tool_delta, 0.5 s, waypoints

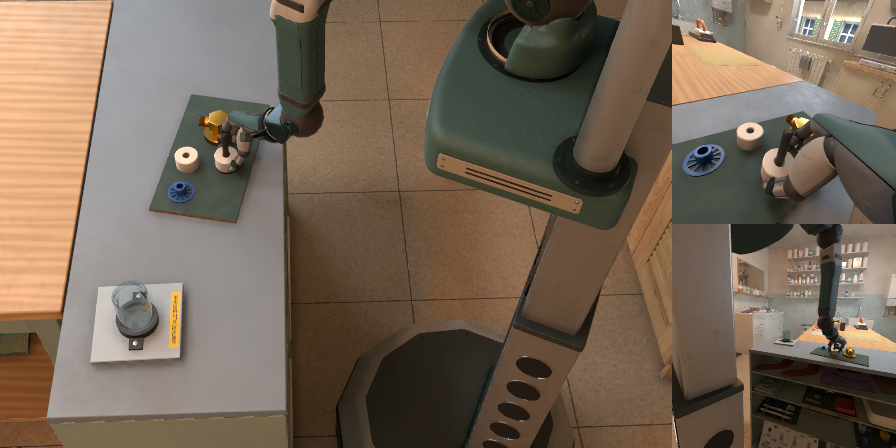R -185 1284 1099, -43 88 -20, -43 0 90, 25, tips 16 19 124, 15 73 125, 6 45 63. Base. Camera 2120, 2 81 59, 100 -2 0

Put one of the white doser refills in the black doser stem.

R500500500500500500508t500493500i500507500m500500501 B500500500
